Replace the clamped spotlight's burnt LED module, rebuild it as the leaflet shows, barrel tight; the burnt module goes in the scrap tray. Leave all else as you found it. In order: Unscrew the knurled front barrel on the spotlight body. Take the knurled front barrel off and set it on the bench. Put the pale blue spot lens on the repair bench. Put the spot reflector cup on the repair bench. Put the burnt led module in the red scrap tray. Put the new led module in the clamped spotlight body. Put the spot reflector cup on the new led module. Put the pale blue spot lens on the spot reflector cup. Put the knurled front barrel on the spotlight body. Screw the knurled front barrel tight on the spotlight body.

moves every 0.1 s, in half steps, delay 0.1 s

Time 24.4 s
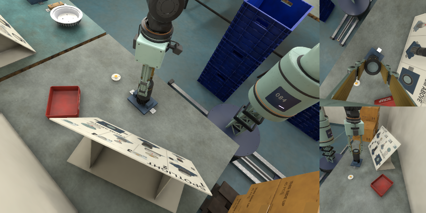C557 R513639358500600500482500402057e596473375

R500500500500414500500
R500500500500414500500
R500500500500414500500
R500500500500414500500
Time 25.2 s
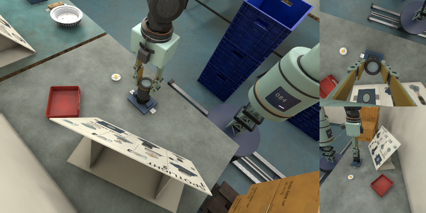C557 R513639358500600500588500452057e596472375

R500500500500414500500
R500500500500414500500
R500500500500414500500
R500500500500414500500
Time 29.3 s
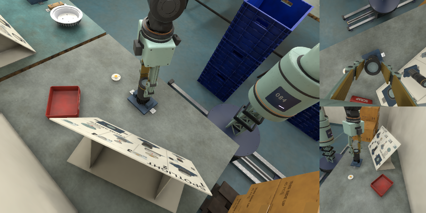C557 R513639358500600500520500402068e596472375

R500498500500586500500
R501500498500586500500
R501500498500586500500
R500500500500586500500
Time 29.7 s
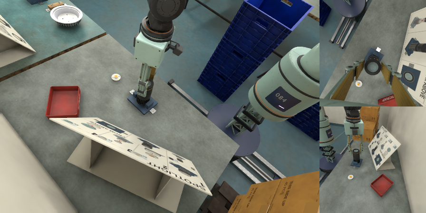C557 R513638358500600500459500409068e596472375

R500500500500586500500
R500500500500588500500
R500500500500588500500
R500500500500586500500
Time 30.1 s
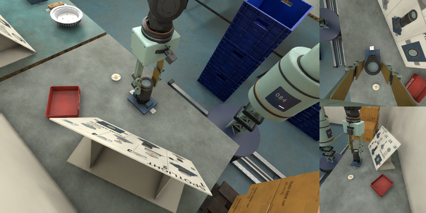C557 R513638358500600500413500450068e596472375

R500500500500586500500
R500500500500586500500
R500500500500586500500
R500500500500568500500
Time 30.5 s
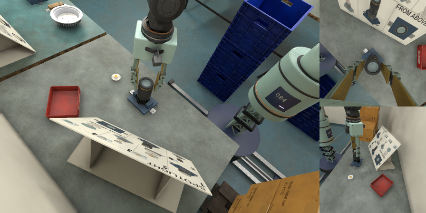C557 R513638358500600500400500503068e596472375

R500500500500534500500
hold
R500500500500500500500
R500500500500500500460
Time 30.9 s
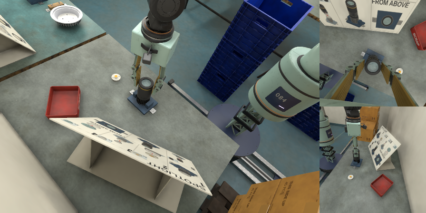C557 R513638358500600500409500540068e596472375

R500500500500500500460
R500500500500500500460
R500500500500500500460
R500500500500500500490
R500500500500500500490
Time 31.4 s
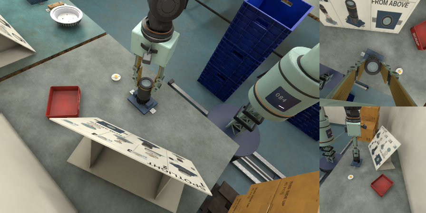C557 R513638358500600500409500541058e596472375

R500500500500500500490
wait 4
R500500500500466500500
R500500500500432500500
R500500500500414500500
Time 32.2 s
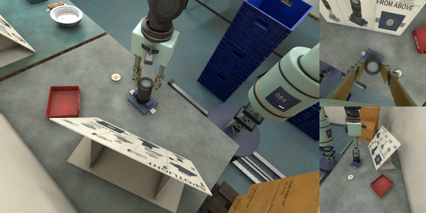C557 R513638358500600500403500526057e596472375

R500500500500414500500
R500500500500414500500
R500500500500416500500
R500500500500414500500
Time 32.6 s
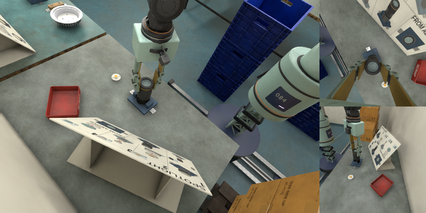C557 R513638358500600500406500465057e596472375

R500500500500414500500
R500500500500416500500
R500500500500416500500
R500500500500416500500
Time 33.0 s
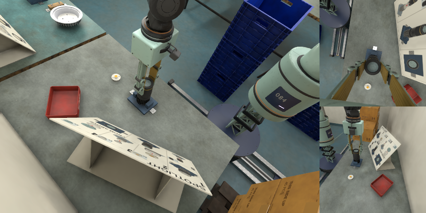C557 R513638358500600500443500418057e596472375

R500500500500416500500
R500500500500414500500
R500500500500416500500
R500500500500414500500
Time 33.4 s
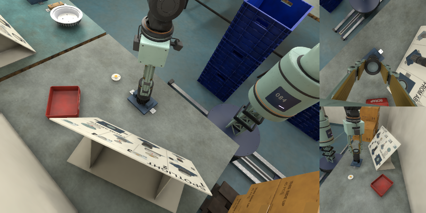C557 R513638358500600500501500400057e596472375

R500500500500414500500
R500500500500414500500
R500500500500416500500
R500500500500416500500
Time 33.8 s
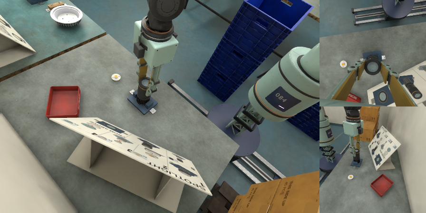C557 R513638358500600500559500419057e596472375

R500500500500416500500
R500500500500414500500
R500500500500414500500
R500500500500416500500
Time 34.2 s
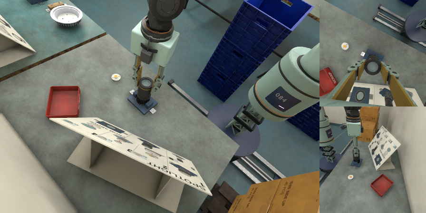C557 R513638358500600500595500467057e596472375

R500500500500416500500
R500500500500414500500
R500500500500414500500
R500500500500416500500
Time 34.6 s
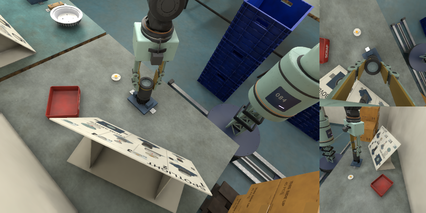C557 R513638358500600500596500528057e596472375

R500500500500416500500
R500500500500416500500
R500500500500414500500
R500500500500416500500
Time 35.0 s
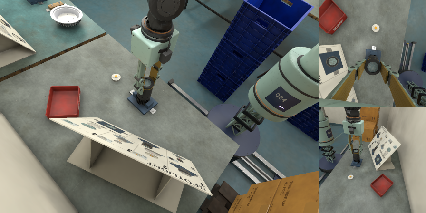C557 R513638358500600500563500578057e596472375

R500500500500430500500
R500500500500450500510
R500500500500472500500
hold
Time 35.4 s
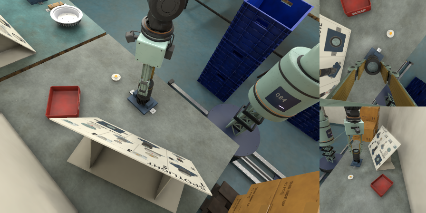C557 R513638358500600500523500597057e596472375

R500500500500498500500
hold
hold
R500500500500534500500
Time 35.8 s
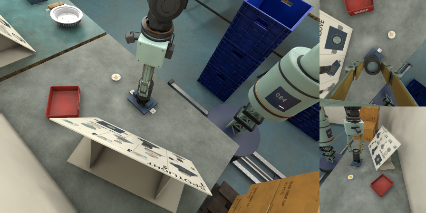C557 R513638358500600500520500598068e596472375

R500500500500568500500
R500500500500586500500
R500500500500584500500
R500500500500584500500
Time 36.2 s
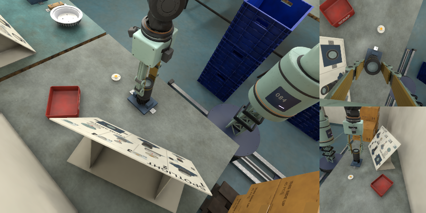C557 R513638358500600500562500579068e596472375

R500500500500584500500
R500500500500584500500
R500500500500584500500
R500500500500584500500
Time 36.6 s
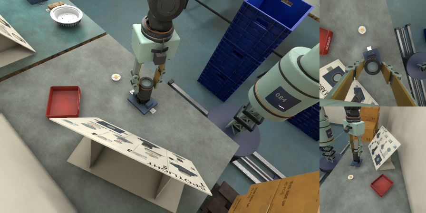C557 R513638358500600500596500529068e596472375

R500500500500584500500
R500500500500584500500
R500500500500584500500
R500500500500584500500
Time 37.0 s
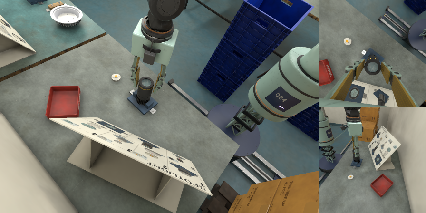C557 R513638358500600500595500470068e596472375

R500500500500584500500
R500500500500584500500
R500500500500584500500
R500500500500584500500
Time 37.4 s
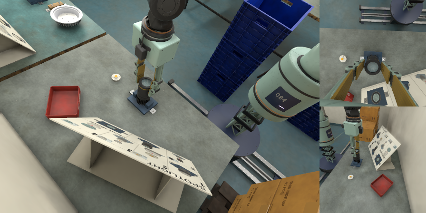C557 R513638358500600500561500420068e597472375

R500500500500584500500
R500500500500584500500
R500500500500584500500
R500500500500584500500
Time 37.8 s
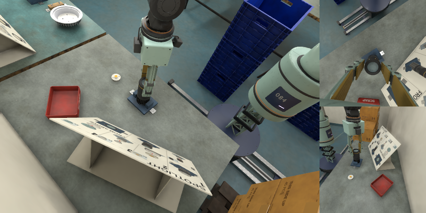C557 R513638358500600500504500400068e597472375

R500500500500584500500
R500500500500584500500
R500500500500584500500
R500500500500584500500
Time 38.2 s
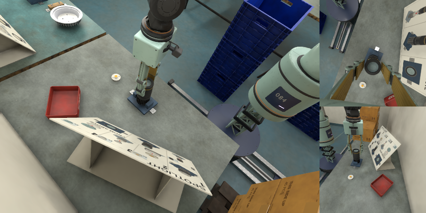C557 R513638358500600500447500415068e597472375

R500500500500584500500
R500500500500584500500
R500500500500584500500
R500500500500584500500
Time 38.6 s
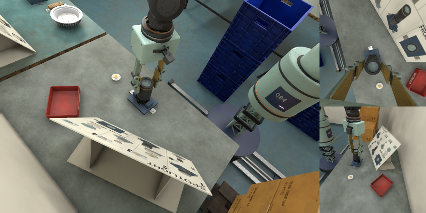C557 R513638358500600500408500461068e596472375

R500500500500584500500
R500500500500584500500
R500500500499584502500
R500500500499562502500
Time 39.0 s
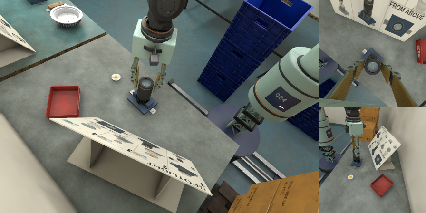C557 R513638358500600500401500513068e596472375

R501500498500530500500
hold
R500502500500498500460
R500500500500498500460
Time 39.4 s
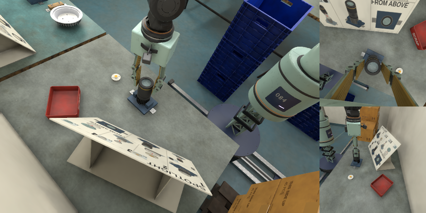C557 R513638358500600500409500541068e597472375

R500500500500500500460
R500500500500500500460
R500500500500500500490
R500500500500500500490
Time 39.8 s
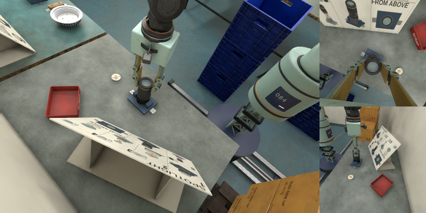C557 R513638358500600500409500541058e596472375

R500500500500500500490
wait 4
R500500500500466500500
R500500500500432500500
R500500500500414500500
R500500500500414500500
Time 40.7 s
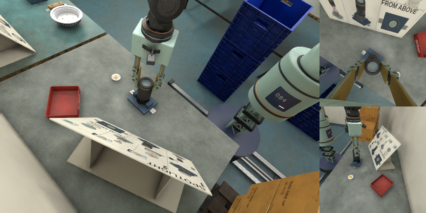C557 R513638358500600500403500526058e596472375

R500500500500416500500
R500500500500414500500
R500500500500414500500
R500500500500416500500
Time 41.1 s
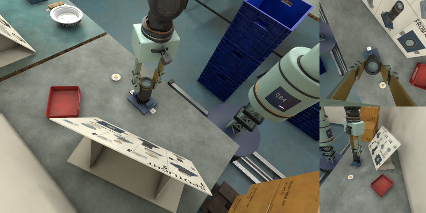C557 R513638358500600500406500466058e597472375

R500500500500416500500
R500500500500414500500
R500500500500416500500
R500500500500416500500
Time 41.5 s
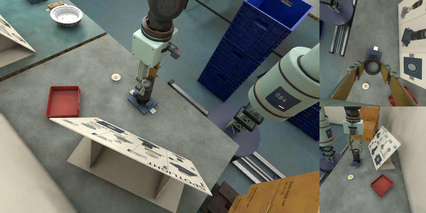C557 R513638358500600500450500413058e596472375

R500500500500416500500
R500500500500416500500
R500500500500416500500
R500500500500414500500
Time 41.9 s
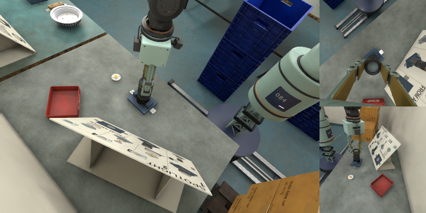C557 R513638358500600500508500400058e596472375

R500500500500414500500
R500500500500416500500
R500500500500416500500
R500500500500414500500
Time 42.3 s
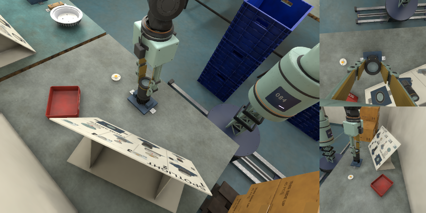C557 R513638358500600500558500419058e596472375

R500500500500414500500
R500500500500416500500
R500500500500416500500
R500500500500414500500
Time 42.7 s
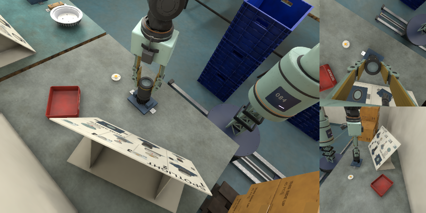C557 R513638358500600500594500467058e596472375

R500500500500414500500
R500500500500416500500
R500500500500416500500
R500500500500416500500
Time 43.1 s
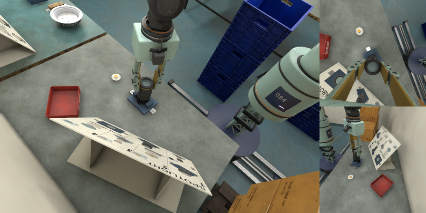C557 R513638358500600500594500535058e596472375

R500500500500416500500
R500500500500414500500
R500500500500416500500
R500500500500430500500
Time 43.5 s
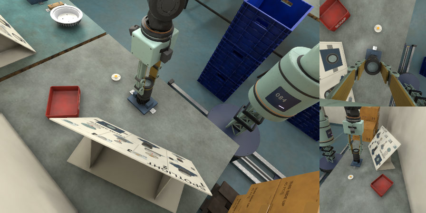C557 R513638358500600500557500582058e596472375

R500500500500450500510
R500500500500472500500
hold
R500500500500498500500
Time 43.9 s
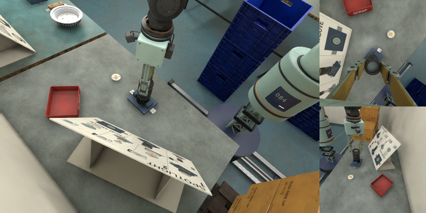C557 R513638358500600500521500598060e597472375

hold
hold
R500500500500534500500
R500500500500568500500
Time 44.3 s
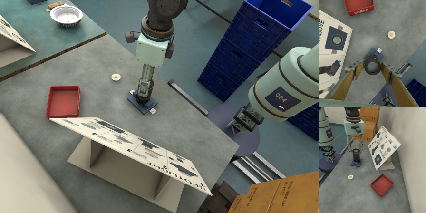C557 R513638358500600500522500598068e597472375

R500500500500586500500
R500500500500586500500
R500500500500584500500
R500500500500584500500
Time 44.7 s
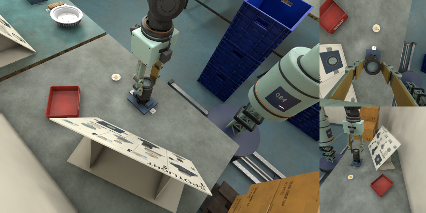C557 R513638358500600500573500568068e597472375

R500500500500586500500
R500500500500584500500
R500500500500584500500
R500500500500584500500
